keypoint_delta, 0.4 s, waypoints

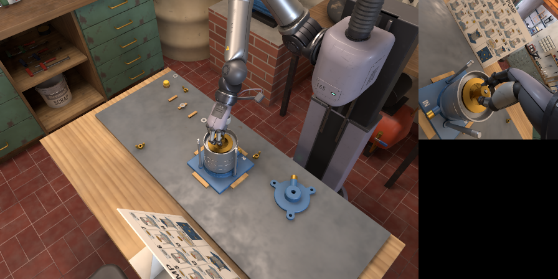R 13 738 593, 1 100 1, -53 1 -85, 17, tips 9 24 104, 20 53 105, 5 54 105, -8 34 48. Base. Camera 1755, -2 78 62, 100 3 0

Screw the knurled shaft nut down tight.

R501498500501501470497500527t507515496i499493498m500492497r500502499 B500500500
